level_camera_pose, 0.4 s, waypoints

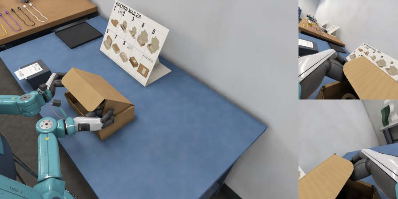R -153 664 554, 49 28 82, 87 -7 -50, 2, tips 17 39 124, 22 57 127, 4 54 124. L -320 662 734, 86 27 44, 44 7 -90, 0, tips 15 -40 124, 19 -53 125, 2 -50 124. Base. Camera 1597, 0 73 68, 100 0 0
R462666389549528582587493450002t500500500i500500500m500500500 L420665434586527544544507410000t500500500i500500500m500500500 B500500500

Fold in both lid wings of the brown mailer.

R462666389548529583587493451026t498487500i500516499m500515500 L421666433586529543543506410000t499472486i500519491m503510494
